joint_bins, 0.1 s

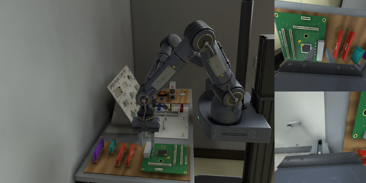R joints -34 72 15 74 -37 55 67, 428 164 24, 0 -1 -100, 0 100 -1, 12. L joints 21 27 -2 106 -26 43 -95, 411 371 75, -1 -1 -100, 100 -1 -1, 38. Torso joints 499. Base. Camera 257 1326 679, 18 -92 -35, -98 -17 -5

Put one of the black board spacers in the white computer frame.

128 129 128 127 128 128 128 0 128 128 128 128 128 128 128 88 128 128 128 128
